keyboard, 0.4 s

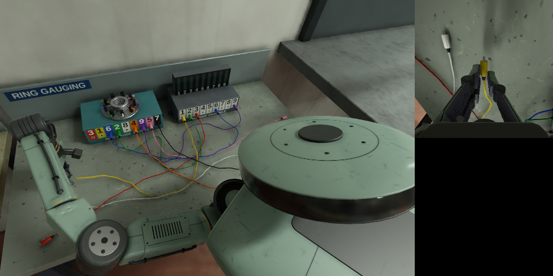R -422 714 400, 0 100 0, -16 -1 99, 13. Base. Camera 792, 6 76 65, 100 -8 0

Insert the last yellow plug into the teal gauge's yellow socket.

> d31 r5 w71 e37 x13
